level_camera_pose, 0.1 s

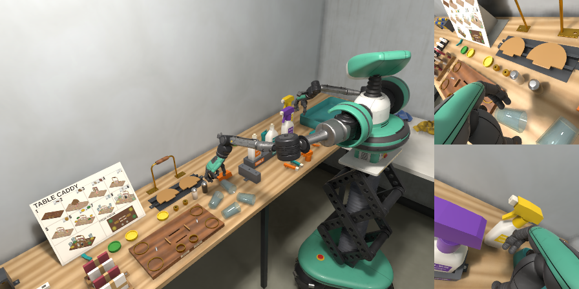R 474 898 1800, 0 100 0, -40 0 92, 55, tips 14 11 124, 23 82 126, 6 82 125, -10 40 66, -21 39 60. L -69 960 1245, 19 98 7, 94 -20 27, 55, tips 15 -12 124, 24 -82 125, 7 -82 125, -10 -40 66, -21 -39 60. Base. Camera 1100, -4 52 85, 100 7 0
R619724700500600500460500592055t500500500i500500500m500500500r500500500l500500500 L483740561519598507594480527055t500500500i500500500m500500500r500500500l500500500 B500500500

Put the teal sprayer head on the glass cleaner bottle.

R618724700500600500460500592056 B500500498
